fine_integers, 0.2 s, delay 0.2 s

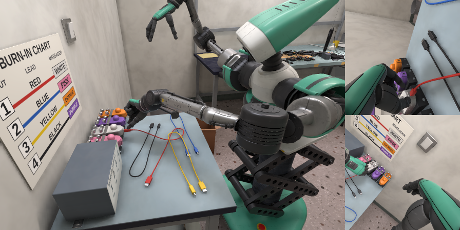R 464 -293 368, 0 0 -100, 100 0 0, 96, tips 15 -12 123, 21 106 124, 4 106 125, -13 107 122, -28 104 102. L 666 -84 79, 67 -6 -74, 8 100 -1, 11, tips 15 -28 125, 15 -66 125, 7 -43 74, -10 -41 66, -21 -39 59. Base. Camera 637 606 489, -19 -85 -49, -97 24 -4
46391,-29306,36774,-22212,-22210,8,9600,1494,-1203,12307,2112,10563,12425,394,10632,12533,-1255,10667,12163,-2814,10435,10223,66592,-8399,7874,905,24005,-510,1124,1482,-2816,12477,1508,-6553,12548,672,-4327,7380,-968,-4055,6560,-2136,-3895,5929,0,0,0

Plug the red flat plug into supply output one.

46383,-29312,36792,-22215,-22213,2,9600,1492,-1200,12307,2112,10562,12425,393,10631,12533,-1256,10666,12164,-2815,10434,10224,65571,-8269,8360,644,24011,-408,1542,1482,-2516,12477,1508,-6853,12548,667,-4336,7400,-969,-4056,6567,-2074,-3936,5893,-2,0,0
